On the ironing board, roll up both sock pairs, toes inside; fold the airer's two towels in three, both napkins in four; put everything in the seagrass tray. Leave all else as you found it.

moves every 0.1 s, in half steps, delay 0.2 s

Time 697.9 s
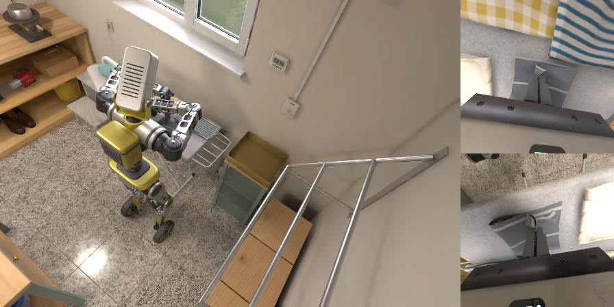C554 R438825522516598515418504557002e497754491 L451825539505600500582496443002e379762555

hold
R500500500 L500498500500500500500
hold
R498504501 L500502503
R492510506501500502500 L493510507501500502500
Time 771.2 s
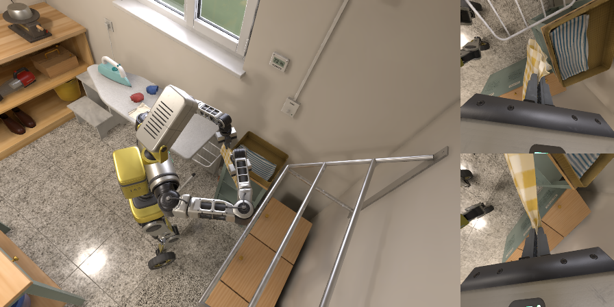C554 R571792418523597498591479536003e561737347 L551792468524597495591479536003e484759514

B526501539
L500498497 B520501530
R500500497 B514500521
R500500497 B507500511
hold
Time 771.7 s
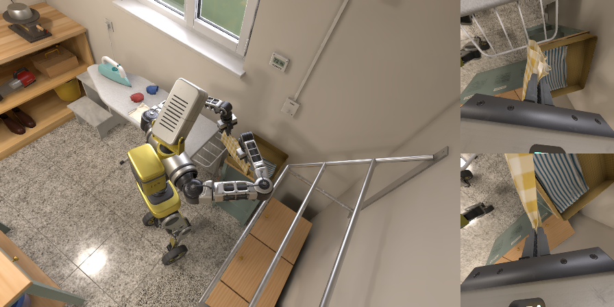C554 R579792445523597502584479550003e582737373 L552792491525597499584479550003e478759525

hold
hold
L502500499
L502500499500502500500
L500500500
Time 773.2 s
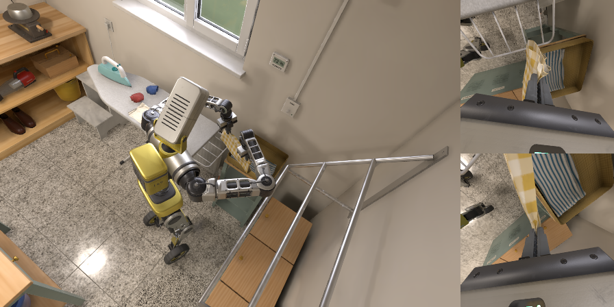C554 R580792448523597502583479552003e584737376 L552791493525597499583479551003e477759526

R544496503498488504500 L525496490498488504500
R551496503498484504500 L529494489496484505500
R555496505498484504500 L531496488496484505500
R559494508496484505500 L534496486496484505500
R559494508493482505500 L537494486495482503500
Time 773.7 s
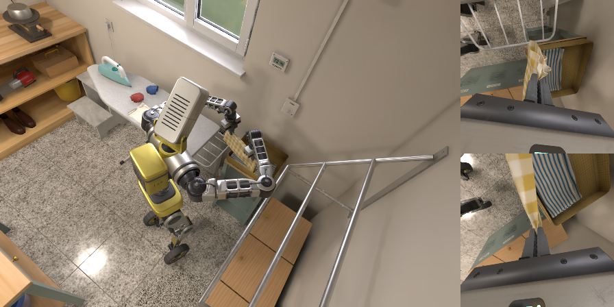C554 R590791449520598502578483560003e584737375 L558790491522598499578483560003e484758523

R562494508493482505500 L537492486495482503500
R560494509495482503500 L537492486496482505500
R557492509495482503500 L534492486495482506500
R555492508495482503500 L534492486493482505500
R550492509495484503500 L531492488495484503500
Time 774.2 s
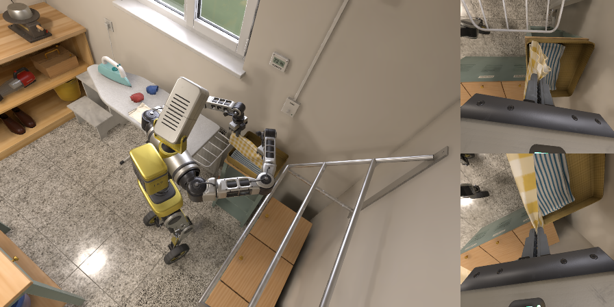C554 R606789451515599500569490572003e584738380 L567789488517598498569489572003e494755516

R545494508495486503500 L528494488495486503500
R536494506495488503500 L523496491497488502500
R529494507497490502500 L519496492497492502500
R515496504 L509496496498496501500
hold
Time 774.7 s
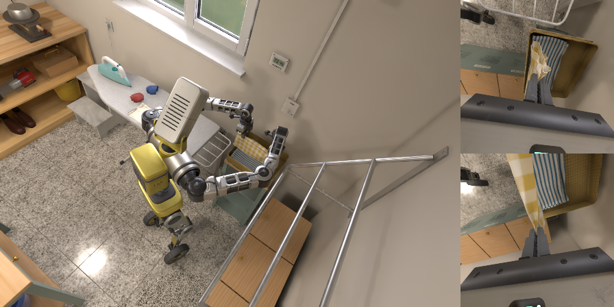C554 R619787453511599498559496581003e582738389 L575787484514599496558495581003e502753509

L500500500
hold
hold
hold
hold
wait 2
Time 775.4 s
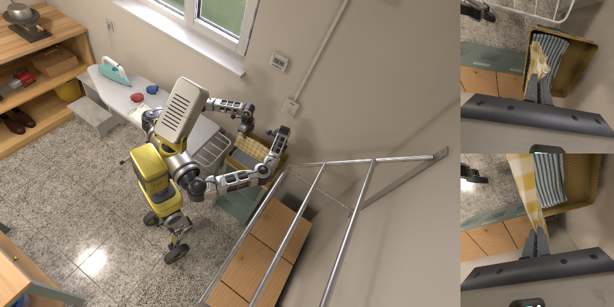C554 R620787453510599497557496582003e581738391 L576787484513599495557496582003e503752507

hold
R500508500e500506503 L500506500e500508500
R500522500e500520503 L500520500e500522500
R501538502e500536503 L500538500e500538500
R501548502e501546502 L500550500e498546501
R500554500e500548500 L500554500e498550501
R500554500e502548499 L500554500e498550501
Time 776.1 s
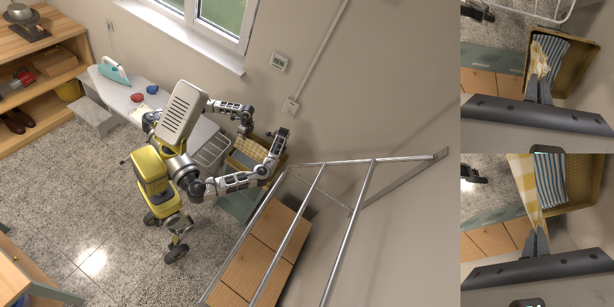C554 R621792454510599497557496582003e581742391 L576791484513599495557496582003e503756507

R502544499e500542500 L500542500e498542501
R499540498e500542500 L500540500e500540500
R499544498e500544500 L500544500e500544500
R500544500e500546503 L500544500e500546500
R500534500e500542503 L500534500e502540499
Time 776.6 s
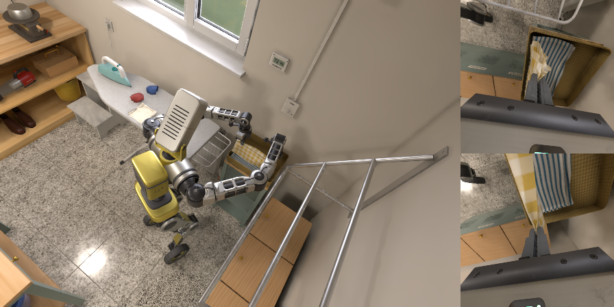C554 R621805454510599497557496582003e581754391 L576804484513599495557496582003e503769507

R500518500e500528503 L500518500e502526499
R500506500
hold
hold
hold
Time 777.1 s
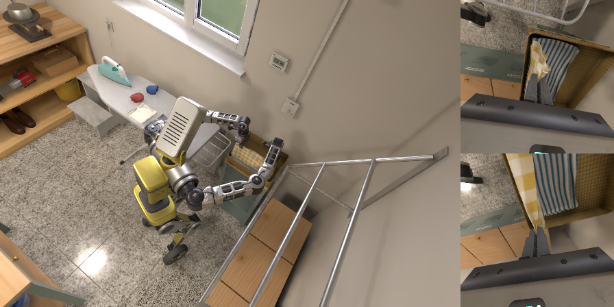C554 R621812454510599497557496582003e581763391 L576812484513599495557496582003e503777507

hold
hold
R502510499496500501500 L500510500497498502500
R502520499492500503500 L501520502493498505500
R503528500492498506500 L503528500492500506500
R503530500493498505500 L504530502492500503500
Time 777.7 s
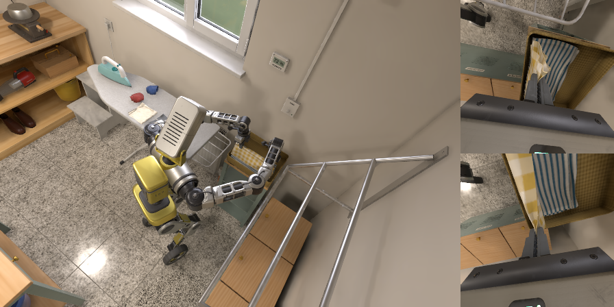C554 R621813453510599496557497582003e581763392 L576812484513599495557497582003e503777507

R503534500495500503500 L504534502495500503500
R505536504497500502500 L503536505497500502500
R510538510502500499500 L509536509502500499500
R511534516505500494500 L513536518507500495500
R514534520509500491500 L515536521510500493500
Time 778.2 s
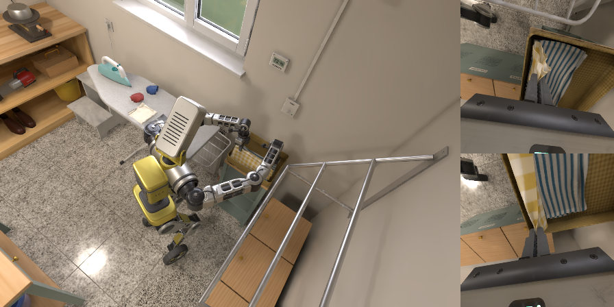C554 R622821454506599491556504582003e580767398 L577821484509599489557504582003e503781506

R516534523513500491500 L516534523513500491500
R517536525513500491500 L517534525513500491500
R516534523513500491500 L516534523513500491500
R517532525515500490500 L516534523515500490500
R519532523515500490500 L516532523515500490500
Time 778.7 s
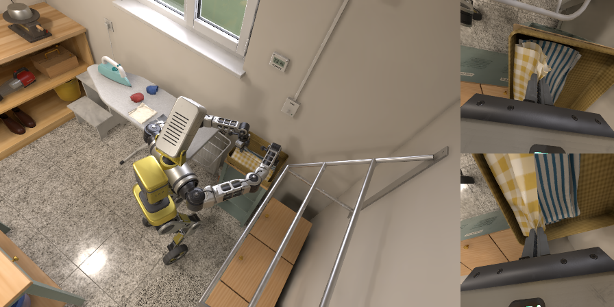C554 R625830459513599499557493582003e579772399 L581830490515599498557493582003e503785506

R519530523515500490500 L517530525513500491500
R516530523515500490500 L517528525513498491500
R516526523513500491500 L516526523515498490500
R515524521513498491500 L515524521515500490500
R515520521513498491500 L515522521511500492500
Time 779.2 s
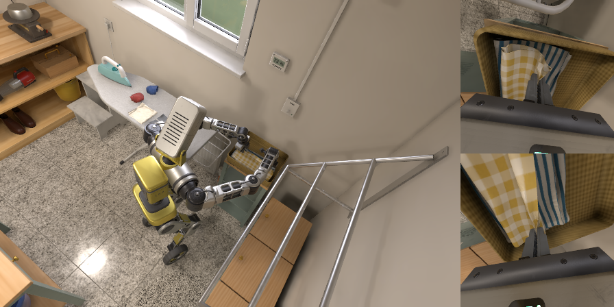C554 R630839466522597512555477580003e579777398 L586839496524597510555478580003e502788506

R514520520511500492500 L514518520510500493500
R511518516510500493500 L511516516510500493500
R510514515508500494500 L509514513507500493500
L506508508505500497500
hold
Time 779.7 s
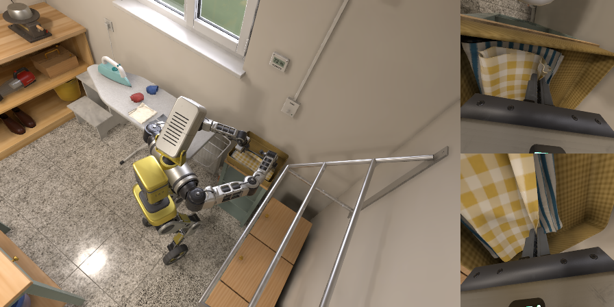C554 R633844471529593523553465577003e579781399 L589844501531593520553465577003e502790505

R500500500 L500500500502500499500
hold
hold
hold
hold
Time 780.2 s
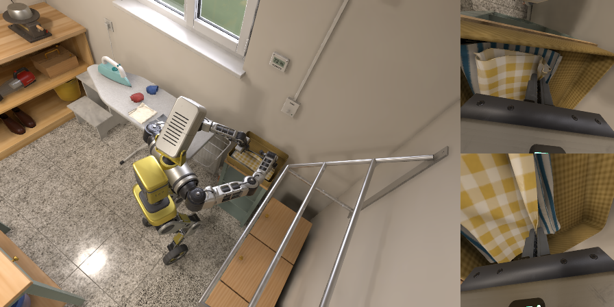C554 R634845472530592524552463577003e578782399 L590845502533592523552463576003e502791505

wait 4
R502500503502500499510 L503500505500500500510
R505500507502500499523 L506500508502500499523
R507498510503500498500 L507498510503500498500
R509496513505500497514 L508496511505500497514
R509494513507500495500 L508492511507500495500
R506494513508500494500 L507492510508500494500
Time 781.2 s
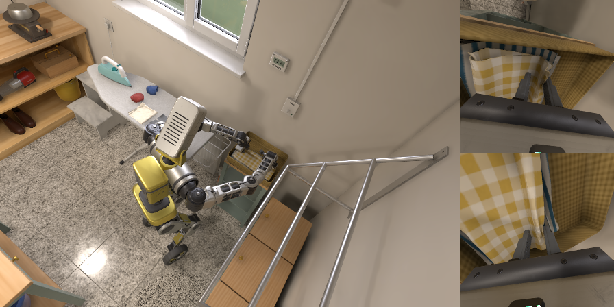C554 R635845473530592525552462576026e578782400 L591845504533591524552461576026e502791505

R505494507 L506494508
R504496502503500498500 L503498505503500498500
hold
hold
hold
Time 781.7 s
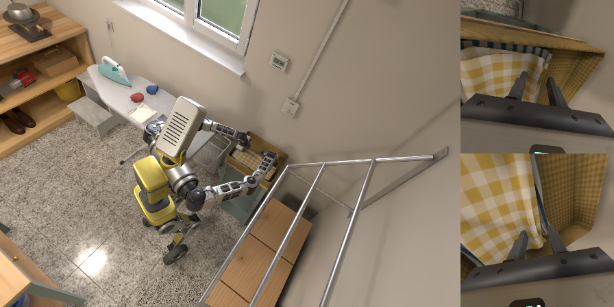C554 R636844475534589530551456574040e578782400 L593844506536589528551456574040e502790505

R500494500 L500494500
R500486500 L500486500
R500474500 L500474500
R498466501 L497466500
R498458501 L500456500
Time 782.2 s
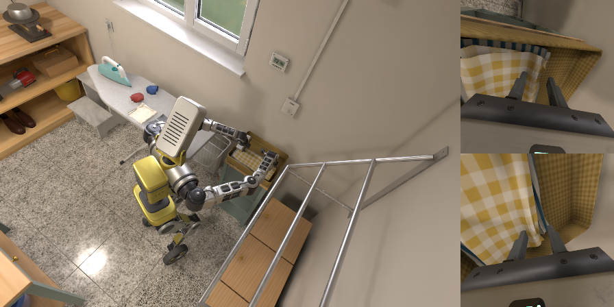C554 R637842475534589530551456574040e578782400 L592842506536589528551455574040e502790505

R500452500 L500452500
R500456500 L500454500
R500462500 L500462500
R500478500 L502478499
hold
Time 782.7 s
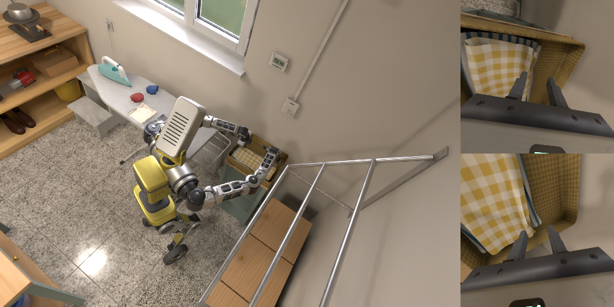C554 R636831476534589530551456574040e579776398 L592830506537589528551455574040e502784507

L500500500
hold
hold
R500492500e500490500 L500492500e500490500
R500478500e500476500 L500478500e500476500
R500462500e502462499 L500462500e500462500
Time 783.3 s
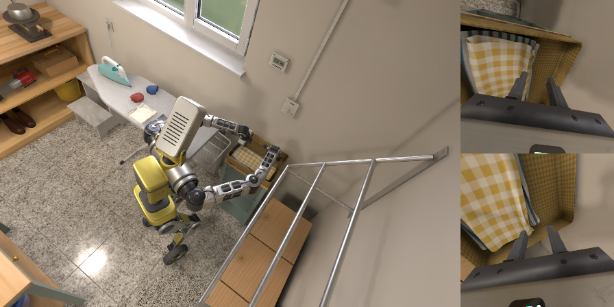C554 R637829476534589530551456574040e580775398 L592828506536589528551456574040e502783507

R499452498e502456499 L500450500e500456500
R500448500e502452499 L500448500e500454500
R500454500e500454500 L500454500e500456500
R500458500e500458500 L500458500e500458500
R500460500e500460500 L500462500e500460500
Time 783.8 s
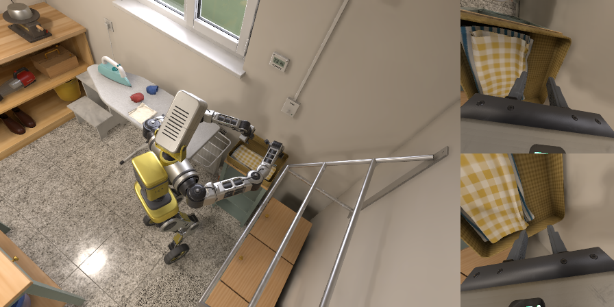C554 R637817476534589530551456574040e580765398 L592817506537589528551455574040e502774507

R500460500e500460500 L500462500e500460500
R500460500e500460500 L500460500e500460500
R500462500e500462500 L500460500e500460500
R500466500e500464500 L500466500e500464500
R500478500e500472500 L500480500e499472498
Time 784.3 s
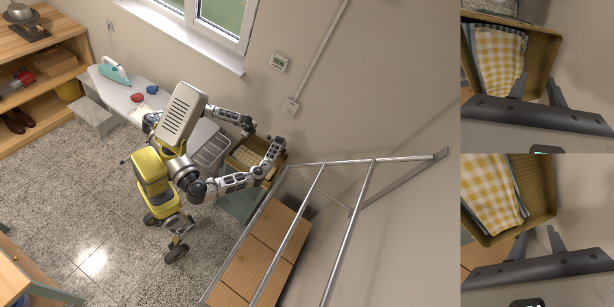C554 R637806475534589530551456574040e580754398 L592806506536589528551456574040e502763507

R500494500
hold
hold
hold
hold
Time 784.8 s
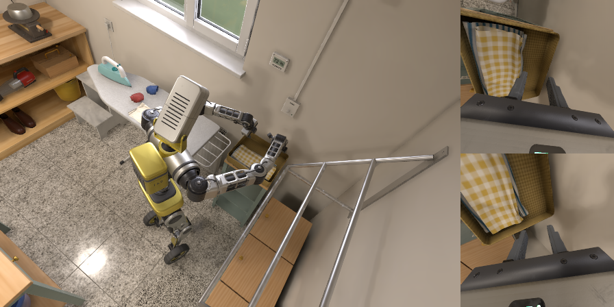C554 R637803475534589530551456574040e580749398 L592803506536589528551456574040e502757507

R488498501501504502500 L492498503501504502500
R480498502502510503500 L486498508502510503500
R470498502503520505500 L478498510503520505500
R465498502503530508500 L476498512505528507500
R462498502504534509500 L475498513506532508500
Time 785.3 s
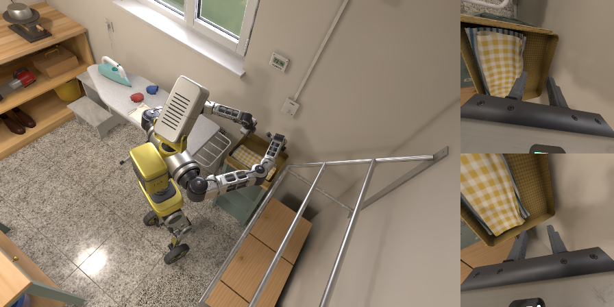C554 R634802476534589530555456571040e580748397 L590802507536589528555456571040e501757508

R459498504506534508500 L472498512507534510500
R456498504507534510500 L469498515507534510500
R450498506505534511500 L467500516507534510500
R446500506505534511500 L465500517507534510500
R444500507504534509500 L463500516509534509500
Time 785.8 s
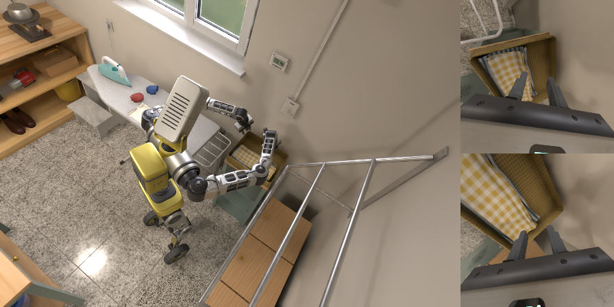C554 R623802476535591523577458548040e581746396 L583802510537590522577457548040e494756516

R444500507504536509500 L459500519507534510500
R440500508505536511500 L458500520507534510500
R436502510507534510500 L459500521507534510500
R435502511507534510500 L458502520506534508500
R435502511505534511500 L456502521506534508500
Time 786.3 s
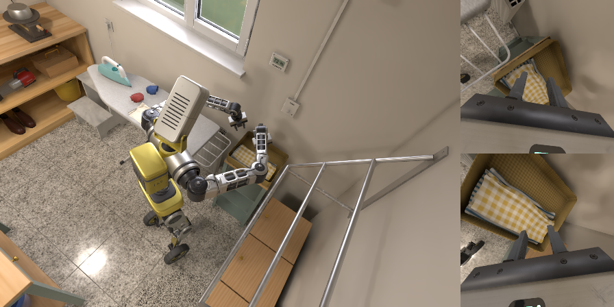C554 R607802478533593516591465519040e580745398 L572802515535592516591462518040e484756523

R435502511505534511500 L453504520507534510500
R433504513504534509500 L454504522507534510500
R432504514504536509500 L453504523507534510500
R431504517505536511500 L453506523507534510500
R433504515507534510500 L453506523507534510500
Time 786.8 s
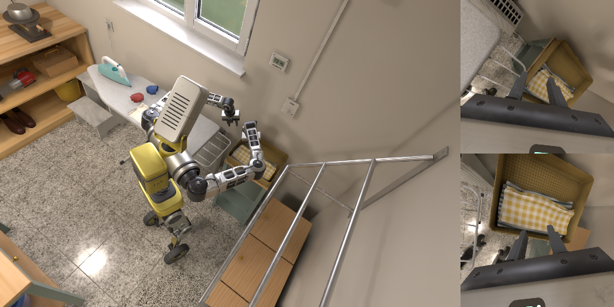C554 R590803481529595511595472488040e578745402 L561803521532594511594470487040e473755528

R434506514506534508500 L454506522507532510500
R435508516504534509500e485500530 L453506520507534510500
R435508519505534511500 L454508522507534510500
R438506519505534511500 L456508521509534509500
R438506516505534511500 L458506520509534509500
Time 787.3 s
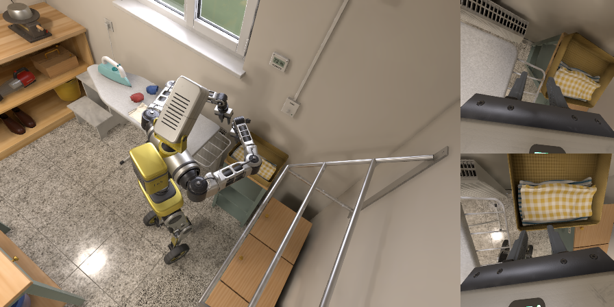C554 R572804485524597508589482457040e574746410 L548804527526596508588480456040e463754532

R441508517505536511500 L458508520507534510497
R442508518506536508500 L459508521507534510500
R445508519506534508500 L461508520507534510500
R448508517504534509500 L464508518506534508500
R450508516505534511500 L465508517506532508500e475492503
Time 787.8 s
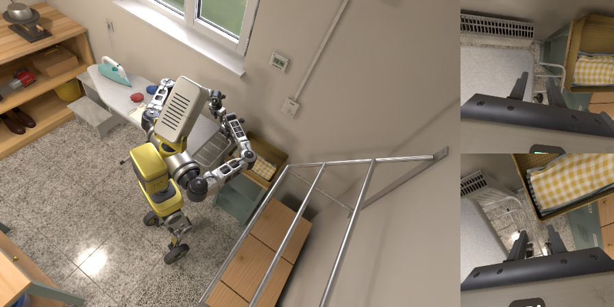C554 R556806490517598506571492431040e568749417 L537806532521598507571490430037e454753533

R453508516507534510500 L467508516507532510500e480490502
R457508515507534510500 L470506516507534510500
R461508515504534509500 L471508515507534510500
R466506514504534509500 L475508513507534510500
R469506512507534510500 L478506510509534509500
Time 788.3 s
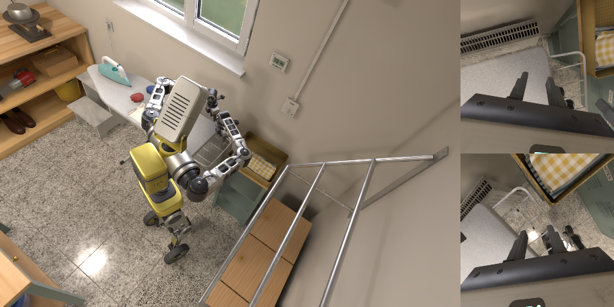C554 R544808494510599507547501411040e563752422 L528808536515599507546500411037e448752534

R475506510507532510500 L482504510507532507500
R485502506503520505500 L489502505503520505500
R495500503
hold
hold
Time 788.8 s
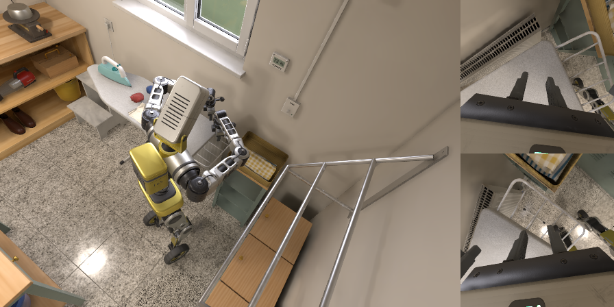C554 R537810497505599509523507403040e560754425 L523810539511599509523507403037e445752534

hold
B500500506
B500500517
B500500530
R498500501 L497500502 B500500541
R498500501 B500500551
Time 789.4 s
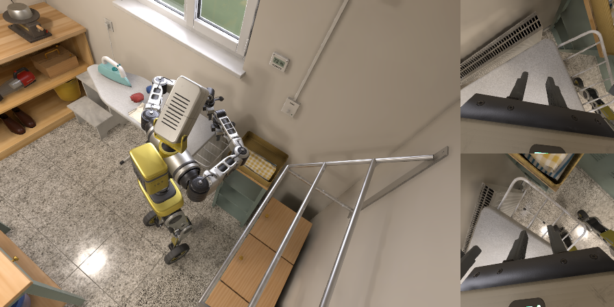C554 R536810498505599509525507403040e560754427 L521810540510599509525507403037e443752534

B500500560
B500500568
R498500501 L497500500 B500500573
B500500577
B500500579
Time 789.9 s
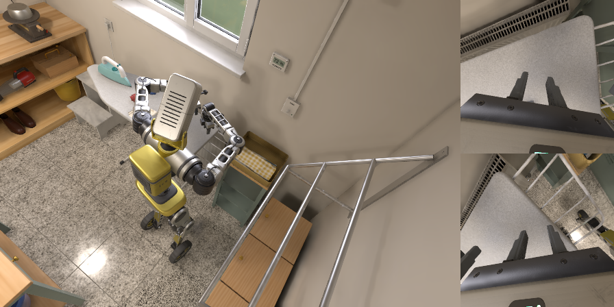C554 R516810510504599509544507410040e554754444 L493810548508599511544506410037e418752526

B500500579
B500500576
B500500572
B500500566
B500500558
